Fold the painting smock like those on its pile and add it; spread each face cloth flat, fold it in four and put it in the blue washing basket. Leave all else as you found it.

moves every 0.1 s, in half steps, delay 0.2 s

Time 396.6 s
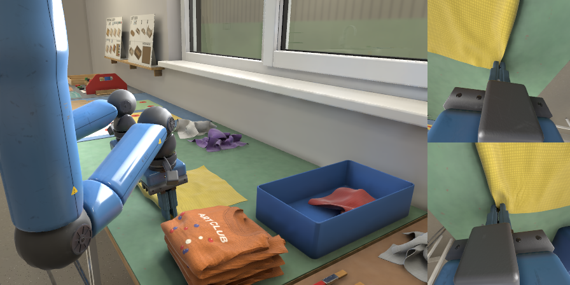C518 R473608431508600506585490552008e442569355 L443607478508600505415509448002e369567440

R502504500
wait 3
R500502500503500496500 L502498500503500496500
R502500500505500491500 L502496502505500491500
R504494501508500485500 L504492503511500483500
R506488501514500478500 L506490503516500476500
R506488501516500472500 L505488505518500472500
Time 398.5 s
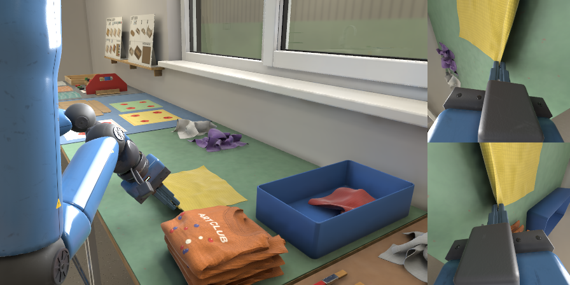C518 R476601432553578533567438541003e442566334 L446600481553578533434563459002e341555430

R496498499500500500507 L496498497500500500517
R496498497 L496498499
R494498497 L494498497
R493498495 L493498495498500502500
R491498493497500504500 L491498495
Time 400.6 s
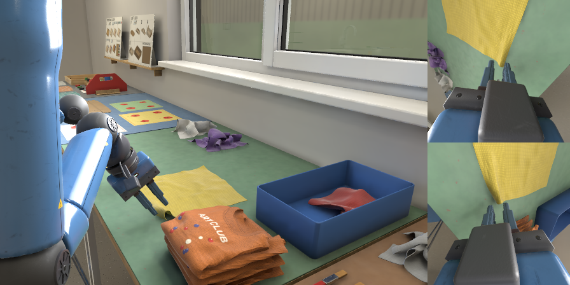C518 R468599426543586526573449545022e443566333 L438599477544585528428552455022e339553428

R526502514491504517500 L532502515489504517500
R530500517489504519500 L538500518489504521500
R531500519489504519500 L540500518489504521500
R531500519489504519504 L540500518489504521504
R532500517489504517500 L538500518489504521500
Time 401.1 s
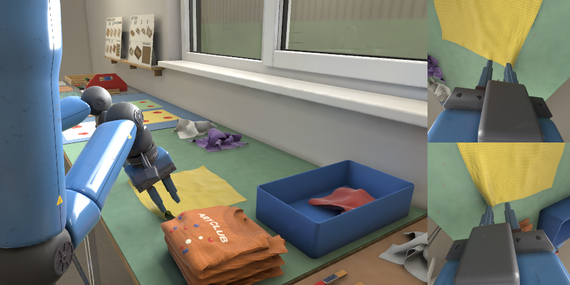C518 R474599430532593518581463546028e440568344 L446599480533592519420538454028e357563434

R530500515489504517500 L536500518491504519500
R530504515491504517500 L536504516491504517500
R530506517492504515500 L536508516492504515500
R528512516492504513500 L536512518492504515500
R526516514494502513500 L534514515492502515500
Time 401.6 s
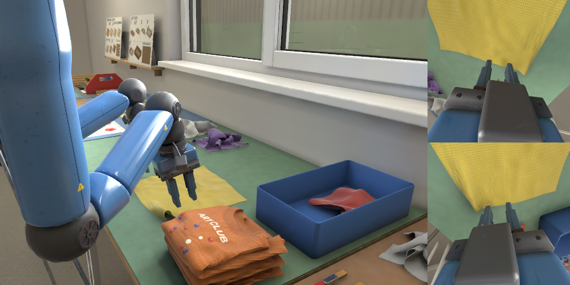C518 R483600434516598508587482546032e444569360 L456600485516598509413518455032e380569446

R523518512494502513500 L528516512494502513500
R517516509494502511500 L521518509497502510500
R509516505497502508500 L511518506497500508500
R504516503497500506500 L504514503497500506500
R502514500 L500512500497500504500
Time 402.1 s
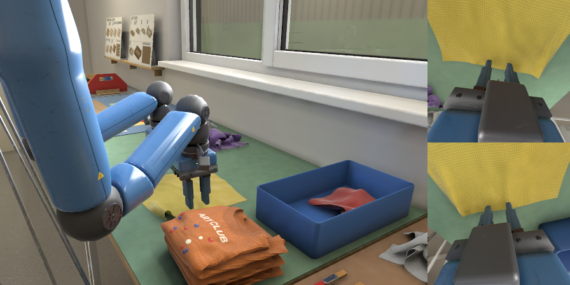C518 R490604438503600501590497544032e450568370 L465604489503600502410504456032e395569453

R500510500500500502500 L500510500
L502506500
hold
hold
R500500500
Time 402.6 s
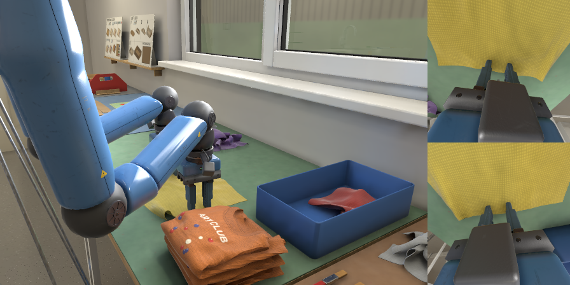C518 R490607438500600500590500544032e451568371 L465607489500600500410500456032e397568454

hold
R500502500 L498502500
R500504500 L498504500
R500506500 L500504500
R500506500500500500493 L500504500500500502493
R500506500 L500504500
L500506500500500500493
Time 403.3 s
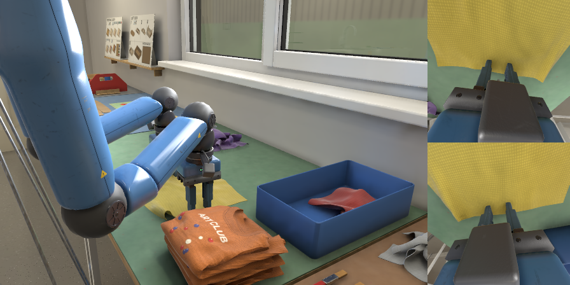C518 R490608438500600500590500544032e451568371 L465608489500600500410500456032e396568454

hold
hold
hold
R500506500500500500493 L500506500500500500493
hold
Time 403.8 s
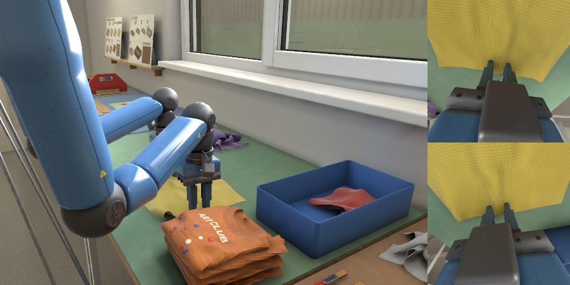C518 R490608438500600500590500544025e451568371 L465608489500600501410500456025e396568454

R500506500500500500494 L500504500500500502493
hold
R500504500500500502495 L498506500498500500496
L498506500
R500506500
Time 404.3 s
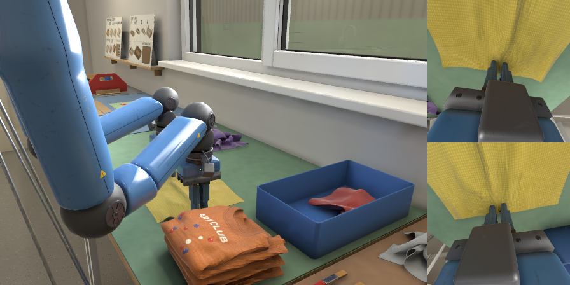C518 R490608439500600500590500544007e451568371 L466608489500600500410500456007e397568454

hold
hold
hold
hold
hold
hold
hold
hold
R500504500
hold
R500506500
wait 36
R500506500498500500495 L500504500500500502495
hold
R500506500500500500500
hold
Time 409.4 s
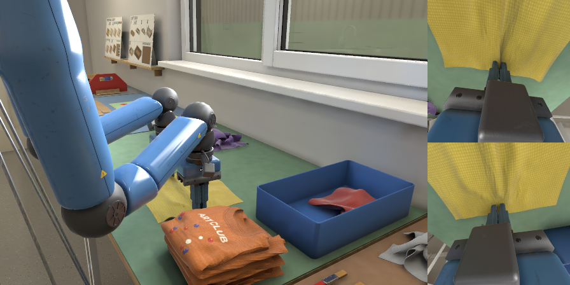C518 R490608439500600500590500544007e451568372 L466608489500600500410500456007e397568454

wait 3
L498506500
hold
hold
R500500500500500498500 L500500500500500498500
R502494500503500496500 L500494502503500496500
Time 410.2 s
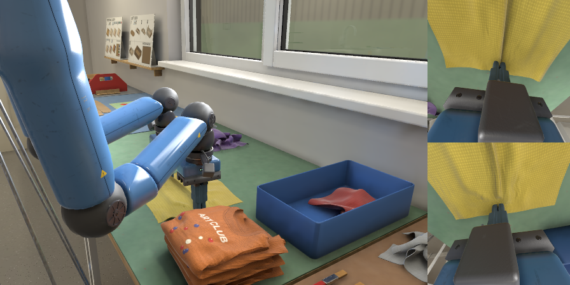C518 R490608439500600500590500544002e451568372 L466608489500600500410500456002e397568454

R504484501505498493500 L502484502503500492500
R506474501506498489500 L502474502506498489500
R506472501506498489500 L502470502506498487500
R508470503506498489500 L504470503506498487500
R509470505506498487500 L505470505506498489500
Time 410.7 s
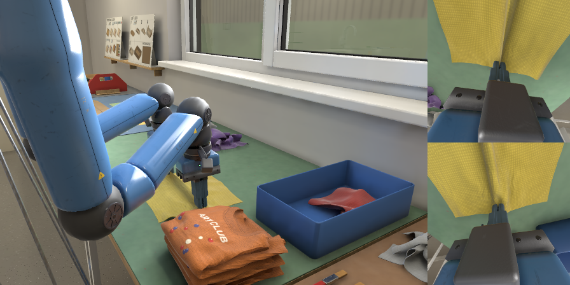C518 R491604439507600504589493545002e450568370 L466604490507600504411507456002e394569453

R511468508506498487500 L509470507506498489500
R517466509506498487500 L513466508506498487500
R519464511506498487500 L515462510506498487500
R521462511506498487500 L517462511508498487500
R522462514508498487500 L519462511508498485500
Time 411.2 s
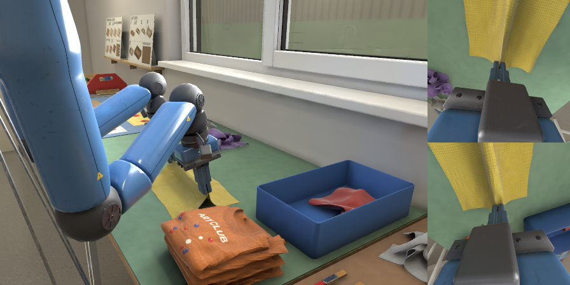C518 R495595441518598510587479546002e449568370 L468595491518598509413521455002e392569452

R524464514508498487500 L518464513508498487500
R524466514506498487500 L518466513508498487500
R526468516506498487500 L520468513506496487500
R528470518506498487500 L522470514506496489500
R531470519506498489500 L526470516508496489500
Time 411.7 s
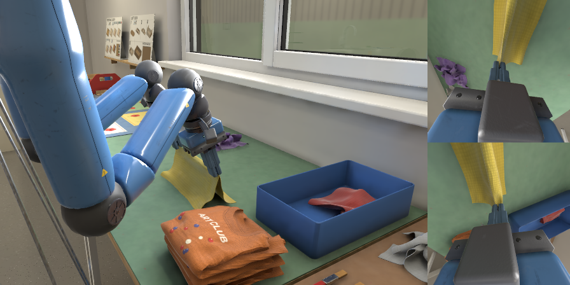C518 R501585445530594517582466546002e451568372 L473585495530594517418535455002e393569453

R533468519508496489500 L528468518508498489500
R533470519508496489500 L528470518506498489500
R531472519506496489500 L528472516505496491500
R530474519505498491500 L524476514505496491500
R526478514505498491500 L522478514505498491500
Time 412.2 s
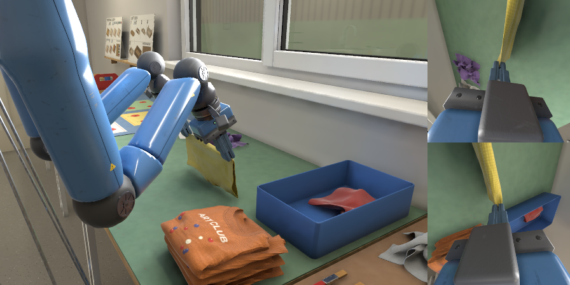C518 R510577450539589523577455545002e454566376 L481577499539589523423545455002e398568455

R519484511503498490500 L515484510505498491500
R511490508503498492500 L509490505505498493500
R504498503503500494500 L502498500505500495500
R498504498505500495500 L498504498503500494500
R495508495 L494508497
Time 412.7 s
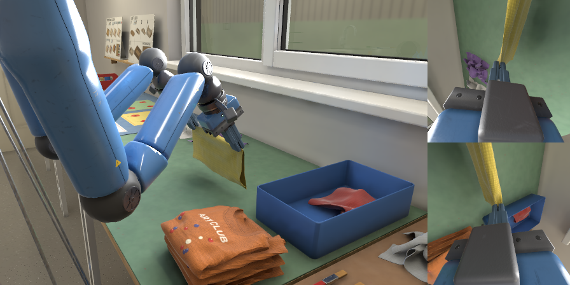C518 R515572453545585528572447545002e455566379 L485572502545585528428553456002e400568456

R491512495503500496500 L491512495503500496500
R489518494503500496500 L489516494503500496500
R489520492503500496500 L487518492503500496500
R487520490501500496500 L487520492503500496500
R485522490503500496500 L485522492503500496500
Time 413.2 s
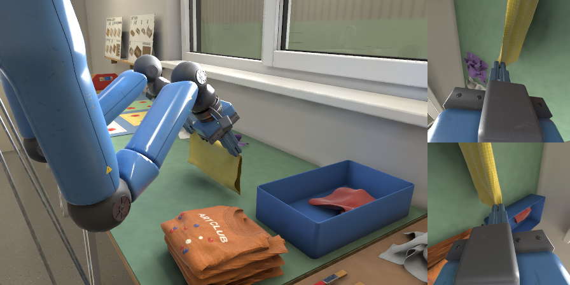C518 R513576452548582530570443543002e452567374 L483576501548582530430557457002e395569453

R483524489503500494500 L483524489503500494500
R480526487503500492500 L480528487505500493500
R474530484505500493500 L474532484505500493500
R470534481505500493500 L470534483505500493500
R469538481505500493500 L469536481505500493500
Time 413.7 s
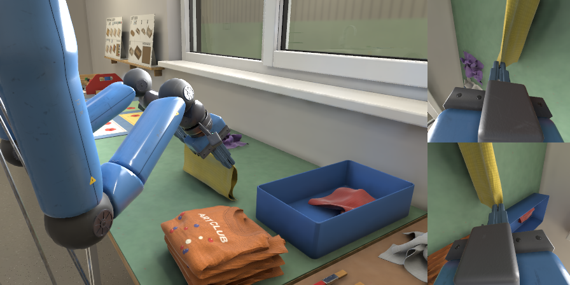C518 R509583449552579532567439542002e447569366 L479583498552579532433561459002e384569448

R469538481503500492500 L469538481503500492500
R469538479503500496500 L467538481503500494500
R469536479502500498500 L467536481
R469534481 L469534481
R469532481 L470532481
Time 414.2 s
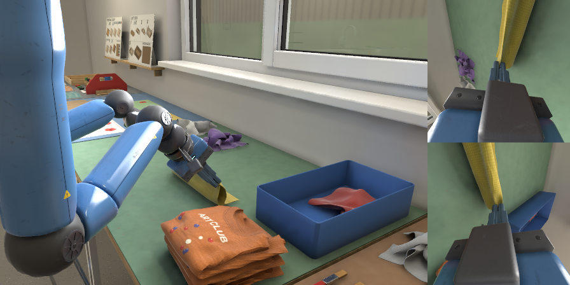C518 R500593444556575535564434539002e441569352 L470593493557575535436567461003e367567440

R469532481 L469532481
R469530481 L469530481
R470526481 L470524481
R472520482 L472520482
R474516482 L474516484
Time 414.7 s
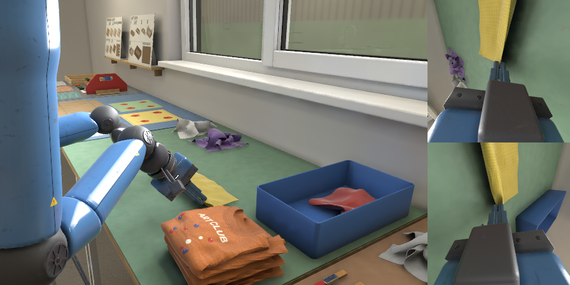C518 R491602439557574535563433539002e439568342 L461602487557575535436567461003e355563436

R476512484498500502500 L476510486500500502500
R476508486 L476506486
R478506486497500504500 L478506486497500504500
R483504489 L483506489
R489502494500500502500 L489504492498500502500
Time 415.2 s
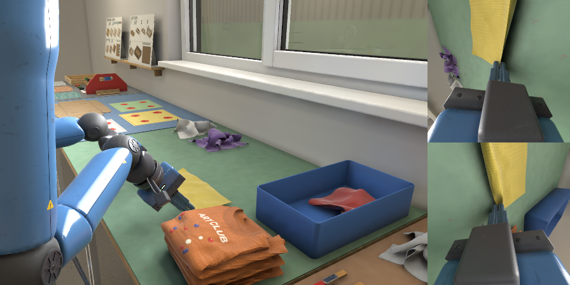C518 R484605434556576534564434540002e440566335 L454605483556575535436566461002e347559434

hold
R500500498 L498500500
hold
R500500500
R500500500500500502510 L500498500500500502510
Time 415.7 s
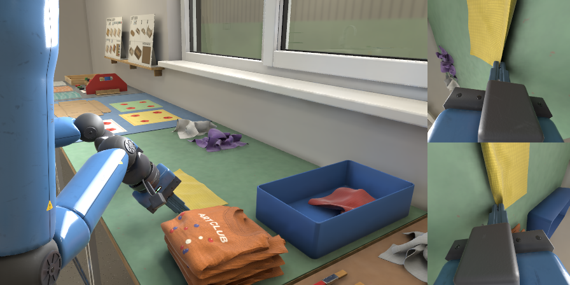C518 R482606433555577534565436540002e440566334 L452606481555577533435564460002e345558433

R498498500497500504508 L500498500499500504508
R498496500495500505518 L498498500497500506518
R496496497495500509500 L496496497495500509500
R495496495492500511526 L494494497494500511528
R494494497492500511500 L494494497494500511500
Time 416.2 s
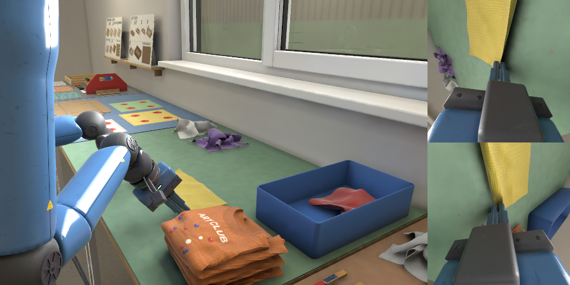C518 R482605433552579532567439542010e440566335 L452606481552579532432561459009e346558434

R491496495492500513500 L493494495492500511500
R485494492495500509500 L487492492493500509500
R481492489495500505500 L481490491495500507500
R484492487495500505500 L479492493497500508500
R485492492497502508500 L481492495497500506500
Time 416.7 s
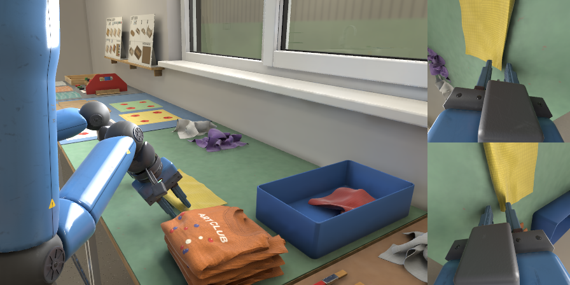C518 R479604431544586527573449545031e439567338 L449604480544586527427552455030e349560434

R490490497499506508500 L488490502497500506500
R495486503498510510500 L493490509497500506500
R497484508500516514500 L492488515497500506500
R496484514504522517500 L489486519495500505500
R494484515504528517500 L488486523495500507500
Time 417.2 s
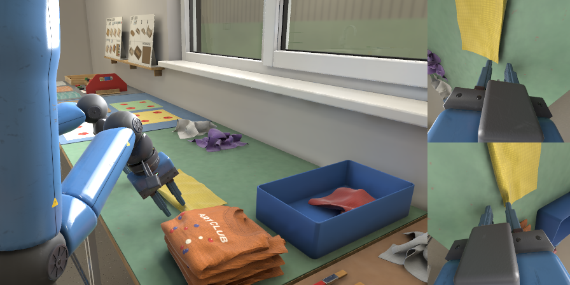C518 R476601430538590523579456542031e440567339 L445601480539589525424546454030e350560432

R494484515504532517500 L488486524497500508500
R493488517505532517500 L488486524497500506500
R493494519506532515506 L488486524497500506500
R495498521504532515500 L488488524
R498498526504530515512 L490490523497500504500
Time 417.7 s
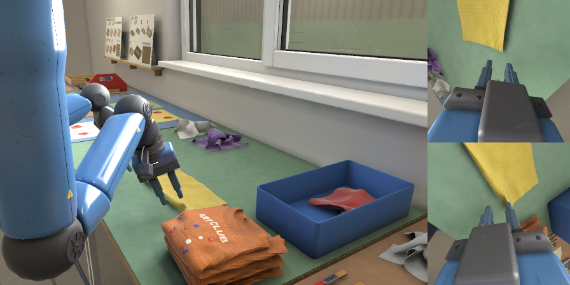C518 R474597434529594518594468516031e441569350 L442597487534592521422540452030e358562429

R501500531504532513500 L492494525497498506500
R503500535502532512506 L496494528
R506502537502534512500 L500496528497500504500
R508502542502534512506 L502496529
R508502542502534512500 L502496525500500502500
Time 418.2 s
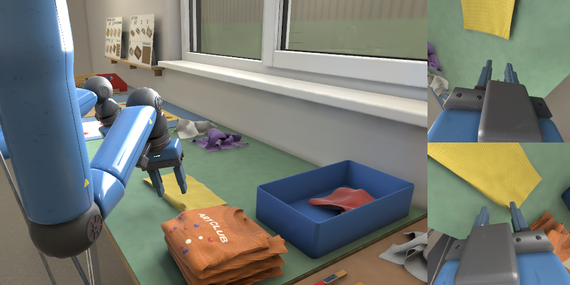C518 R474597443521597513597481485049e444569361 L440595494530593519421536451030e366565430

R508500540502534510506 L502498516500500502500
R507500535502534510500 L501498508
R507502531500532510503
R506504527500530510500
R506506525501532508504
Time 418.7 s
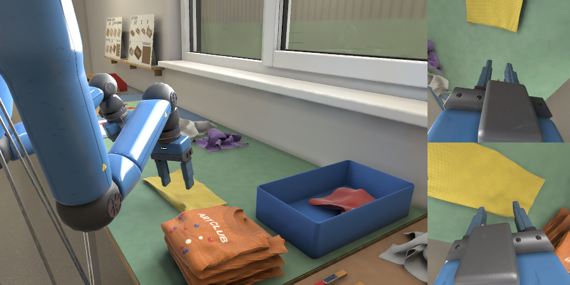C518 R477598454514599509588492453064e448567375 L440594499529594518420534451030e371567433

R506508525499532508500
R504510525499532508504
R505510523499530508500
R505512519499526508504
R504514515499522506500
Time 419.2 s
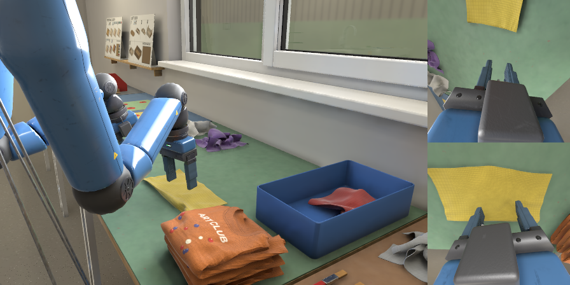C518 R478600461508600504570498429072e451565384 L440594498529594518420534451030e371567433

R502514510499518506500
R501514506499512506500
R501516506497508506500
R501516504497504506500
R502512502497502504500
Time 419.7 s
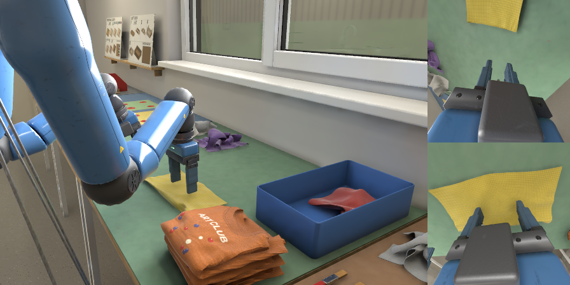C518 R479604464502600502557500418076e453563389 L440594498529594518420534451030e371566433

R500506500
hold
hold
hold
R500502500 L500500500
R500504500
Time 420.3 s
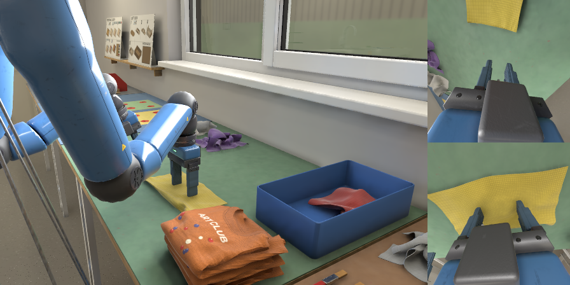C518 R479606464500600500555500417076e454562390 L440594498529594518420534451030e371566433

R500504500
hold
R500502500500500500491
hold
hold
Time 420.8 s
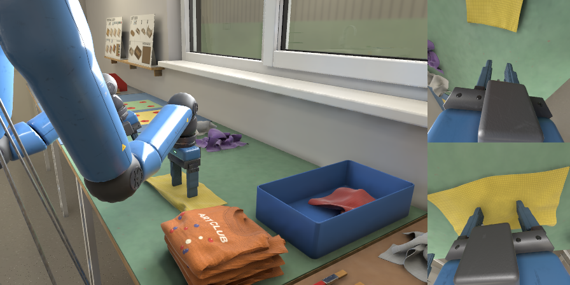C518 R479607465500600500556500417076e454562390 L440595498529594518420534451030e371566433

R500502500
R500504500
R498504500
R498506500500500500490
R500506500500500500490
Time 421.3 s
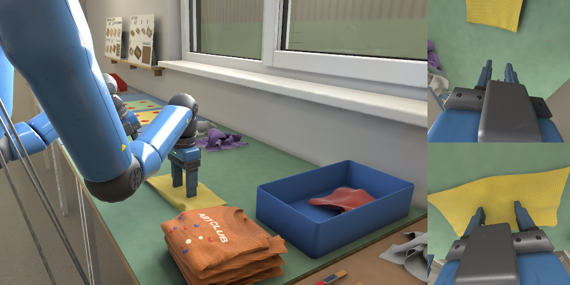C518 R479608465500600500556500417067e454562390 L440595498529594518420534451030e371566433

R500506498
hold
R500508498500500500492
hold
R500506498
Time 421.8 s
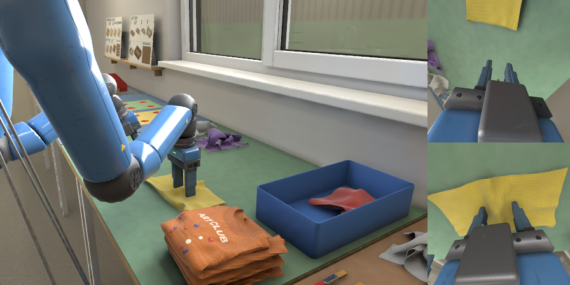C518 R479608465500600500556500417051e454562390 L440595498529594518420534451030e371566433

hold
R500506498500500502492
hold
hold
hold
R498508500500500500491
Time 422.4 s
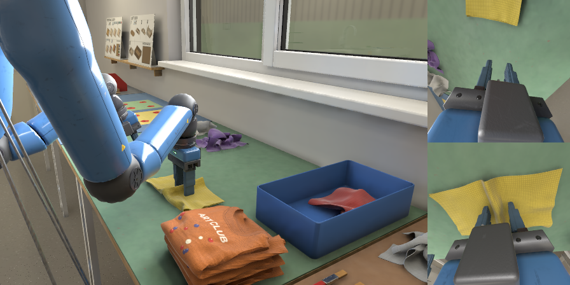C518 R479608465499600500555501417041e454562390 L440595498529594518420534451030e371566433

hold
hold
R500506498
R500506498500500502492
R498508498
hold
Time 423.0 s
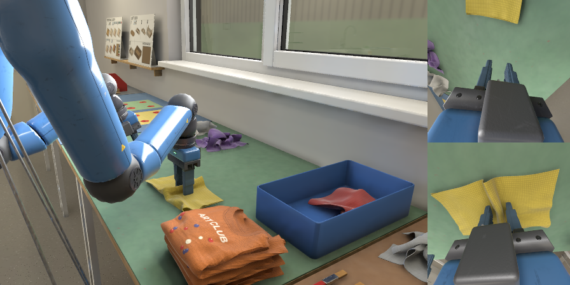C518 R479608465500600501555501417032e454562390 L440595498529594518420534451030e371566433

hold
R498508498498500500490
R498508498498500500490
hold
hold
R500506500500500502493
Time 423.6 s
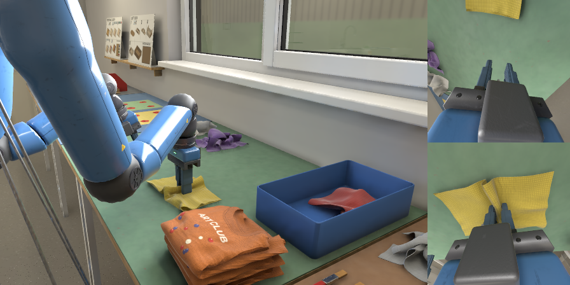C518 R479608465500600500555500417016e454562390 L440595498529594518420534451030e371566433

hold
R498508498500500500500
hold
hold
hold
R498506500500500502494
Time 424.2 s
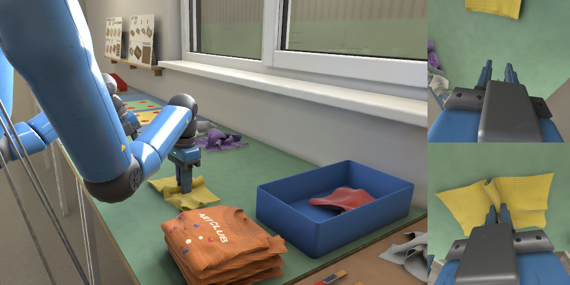C518 R479608465500600501555500417012e454562390 L440594498529594518420534451030e371566433

hold
R500508500500500500495
R500508498500500500495
R498506498498500500495
hold
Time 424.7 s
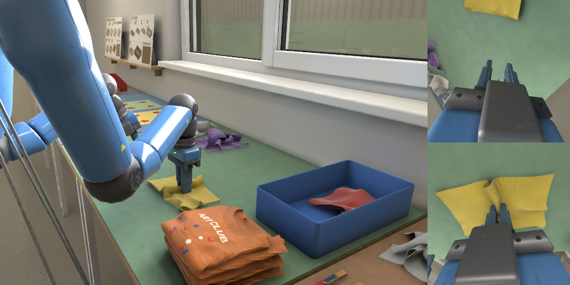C518 R479608465500600501555501417011e454562390 L440594498529594518420534451030e371566433

hold
hold
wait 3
R500498500500500500500
R500496500502500498500
R502488500503500494500
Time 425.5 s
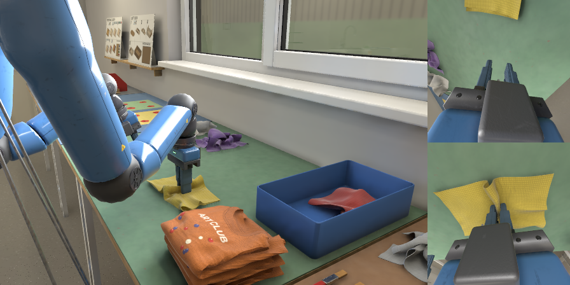C518 R479608465500600500555500417011e454562390 L440594498529594518420534451030e371566433

R502476500505500493500
R502468500505500493500
R502466500505498491500
R504466503505498491500
R504466503505500491500
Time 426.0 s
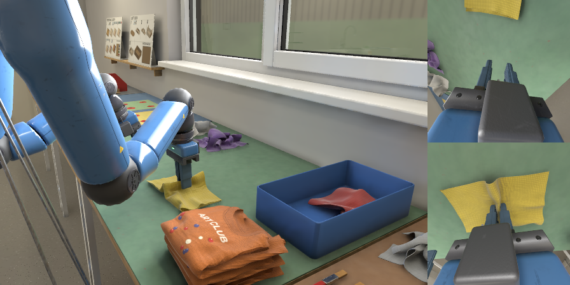C518 R480604465504600503555500417010e453563389 L440595498529594518420534451030e371567433

R506466503506498489500
R506468501506496489500
R508468501504494488500
R510468502504490488500
R512466502504488486500
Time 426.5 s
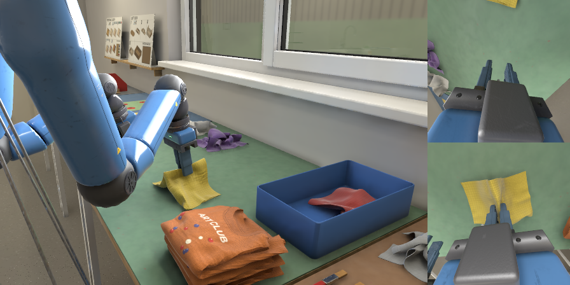C518 R481594465515598510557499418010e452563388 L440595498529594518420534451030e371567433

R514466502504488486500
R516468502504486488500
R516470502502484488500
R518470501500484488500
R520472501500482488500
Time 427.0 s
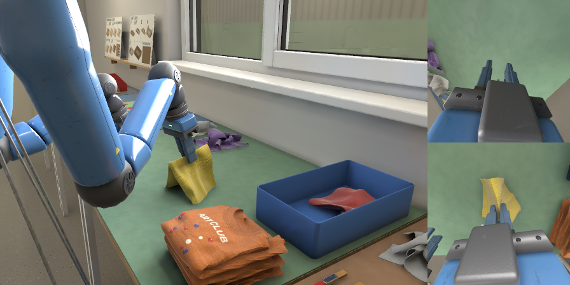C518 R484585466525596515566495425010e451564388 L440595498529594518420534451030e371566433

R524474500498478488500
R527474498496474485500
R529474496494472485500
R531474495494470485500
R533476493492470485500
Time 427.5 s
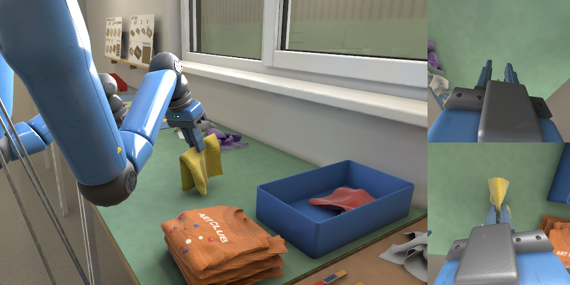C518 R490577466533592520578485439010e452563388 L440595498529594518420534451030e371566433

R533476493493470483500
R535478493490470484500
R536480491490468486500
R536480491490470486500
R534482491490472486500
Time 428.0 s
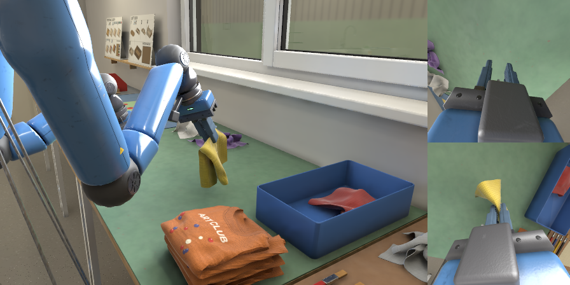C518 R500570464540589524589469466010e454563388 L440595498529594518420534451030e371566433

R536482489488474488500
R538482488488472488500
R543484486486470488500
R547484483486470488500
R549484481486470488500
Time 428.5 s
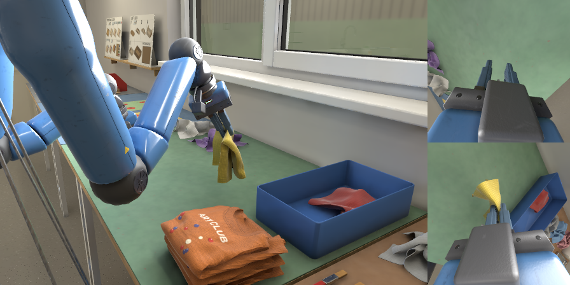C518 R510565461543586526590456496009e457563388 L440595498529594518420534451030e371566433

R549484481486470486500
R547484481486472486500
R543486480488474488500
R537490483489478490500
R530492486491480491500
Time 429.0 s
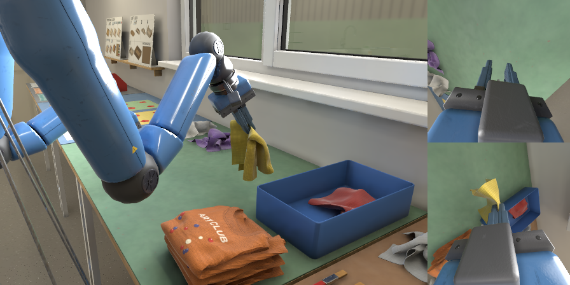C518 R523561456546584527580447527004e463562388 L440595498529594518420534451030e371566433

R522492491493486493500
R513494494497492495500
R507498497
hold
hold
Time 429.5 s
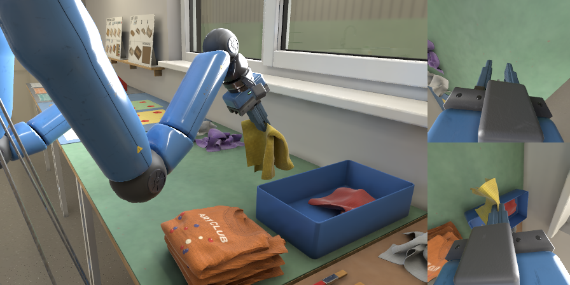C518 R531559453548583529571444543004e466561387 L440595498529594518420534451030e371566433

hold
hold
hold
hold
hold
